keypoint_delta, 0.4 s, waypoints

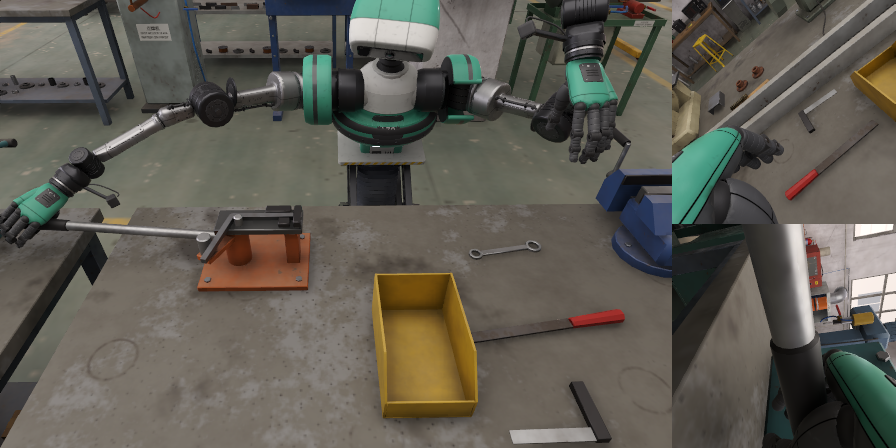R -724 656 746, -69 70 -17, -4 -27 -96, 21, tips 16 29 124, 21 65 125, 4 65 125, -12 65 122, -27 68 109. L 421 381 708, 0 100 -1, -2 1 100, 96, tips 15 12 123, 21 -106 124, 4 -106 125, -13 -107 122, -28 -104 102. Camera 707, 0 64 77, 100 0 0

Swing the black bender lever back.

R512499478496495503498507531t501511498i500499500m500500500r500500500l500499500 L500500500
